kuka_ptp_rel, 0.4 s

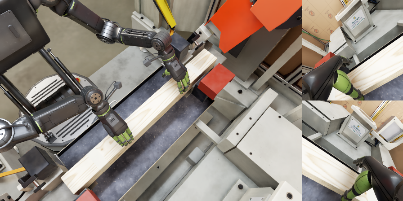R joints 73 -3 -99 77 -144 76 -88, 504 120 645, 1 2 -100, 100 -1 1, 96, tips 15 -12 123, 21 106 124, 3 106 125, -13 106 122, -27 102 103. L joints 16 29 16 91 32 -78 -13, 506 440 645, 0 1 -100, -100 0 0, 96, tips 15 12 123, 22 -106 124, 4 -106 125, -12 -107 122, -28 -104 102. Torso joints 239. Camera 764 6 1526, -28 31 -91, 71 70 2

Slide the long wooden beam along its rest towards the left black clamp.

R: PTP_REL {A1 5.99, A2 1.90, A3 3.99, A4 15.79, A5 4.91, A6 12.84, A7 5.17}
R: SET_middle({middle_x 1.0, middle_y 0.6, middle_z 0.0})
L: PTP_REL {A1 -3.29, A2 3.64, A3 6.76, A4 15.36, A5 4.93, A6 -13.84, A7 4.45}
L: GRIP(95.5)
L: SET_index({index_x -0.9, index_y 0.5, index_z 0.0})
